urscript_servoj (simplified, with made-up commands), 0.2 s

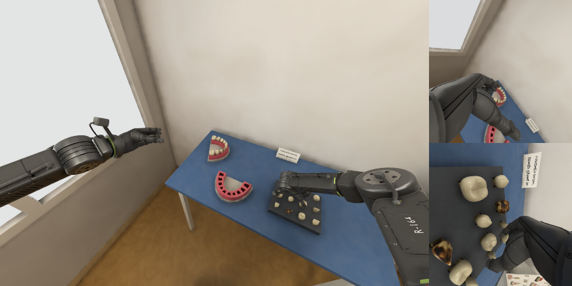R joints 76 34 -130 70 52 -70 67, 502 -396 65, -46 -55 -69, 88 -40 -26, 34, tips 13 8 105, 13 71 106, 5 37 63, -8 34 56, -18 33 50. L joints 41 82 -45 131 50 -29 132, 505 208 430, 37 -89 -26, -85 -44 29, 81, tips 13 10 103, 18 -89 104, 3 -89 105, -11 -90 102, -24 -88 86. Torso joints 912. Base. Camera 137 6 739, 74 4 -67, 6 -100 0
right: servoj([1.3239, 0.5999, -2.2642, 1.2212, 0.9135, -1.2236, 1.1777])
right: rq_move(149)
right: set_thumb([0.013, 0.008, 0.105])
right: set_index([0.013, 0.071, 0.106])
right: set_middle([0.005, 0.037, 0.063])
right: set_ring([-0.008, 0.034, 0.056])
right: set_little([-0.018, 0.033, 0.050])
left: servoj([0.7234, 1.4371, -0.7829, 2.2812, 0.8644, -0.5041, 2.3015])
left: rq_move(0)
left: set_thumb([0.013, 0.010, 0.103])
left: set_index([0.018, -0.089, 0.104])
left: set_middle([0.003, -0.089, 0.105])
left: set_ring([-0.011, -0.090, 0.102])
left: set_little([-0.024, -0.088, 0.086])
set_torso([0.912])
set_base([0.000, 0.000, 0.0000])

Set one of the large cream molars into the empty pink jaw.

right: servoj([1.2816, 0.5767, -2.2593, 1.1691, 0.8997, -1.1943, 1.1884])
right: rq_move(162)
right: set_thumb([0.013, 0.010, 0.105])
right: set_index([0.013, 0.069, 0.106])
right: set_little([-0.018, 0.033, 0.051])
set_base([0.000, 0.000, 0.0001])
